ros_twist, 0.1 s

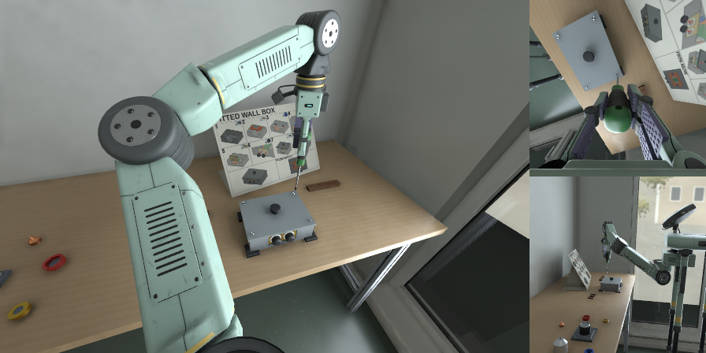R 657 -245 246, 0 0 -100, 93 -38 0, 31. Base. Head -16 37. Camera 239 -23 492, 77 -21 -61, -27 -96 0

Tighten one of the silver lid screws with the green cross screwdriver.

twist: {linear: {x: 0.000, y: 0.000, z: 0.000}, angular: {x: 0.00, y: 0.00, z: 0.00}}
gripper: {position: 0.000}
cmd_vel: {linear: {x: 0.000, y: 0.000}, angular: {z: 0.00}}
head: {pan: 0.00, tilt: 0.00}
